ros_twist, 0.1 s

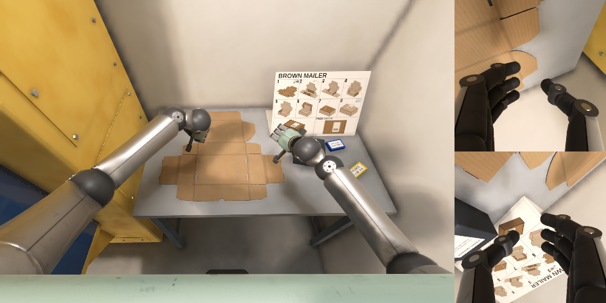R 657 -227 1000, 75 4 -66, 38 79 48, 29, tips 0 -24 145, 23 22 146, 0 22 146, -23 22 146. L 704 144 978, 51 24 -82, 20 90 39, 28, tips 0 24 145, 23 -22 147, 0 -22 147, -23 -22 147. Base. Head 0 54. Camera 128 -1 1643, 58 0 -81, 0 -100 0

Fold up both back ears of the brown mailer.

right_twist: {linear: {x: 0.071, y: 0.083, z: -0.075}, angular: {x: -0.26, y: 0.53, z: 0.24}}
right_gripper: {position: 0.029}
right_thumb: {thumb_x: 0.000, thumb_y: 0.000, thumb_z: 0.000}
right_index: {index_x: 0.000, index_y: 0.000, index_z: 0.000}
right_middle: {middle_x: 0.000, middle_y: 0.000, middle_z: 0.000}
right_ring: {ring_x: 0.000, ring_y: 0.000, ring_z: 0.000}
left_twist: {linear: {x: 0.005, y: 0.072, z: -0.018}, angular: {x: -0.80, y: 0.19, z: 0.61}}
left_gripper: {position: 0.029}
left_thumb: {thumb_x: 0.000, thumb_y: 0.000, thumb_z: 0.000}
left_index: {index_x: 0.000, index_y: 0.000, index_z: 0.000}
left_middle: {middle_x: 0.000, middle_y: 0.000, middle_z: 0.000}
left_ring: {ring_x: 0.000, ring_y: 0.000, ring_z: 0.000}
cmd_vel: {linear: {x: 0.000, y: 0.000}, angular: {z: 0.00}}
head: {pan: 0.00, tilt: 0.00}
